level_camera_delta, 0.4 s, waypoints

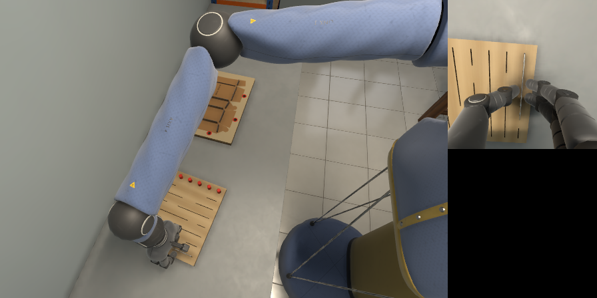R -207 868 136, -1 100 0, -37 0 -93, 10, tips 0 -17 176, 15 16 178, -15 16 178. Base. Camera 904, -3 86 50, 100 4 0

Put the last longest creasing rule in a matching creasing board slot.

R501501500500500500490t500506500i500492500m500492500 B500500500
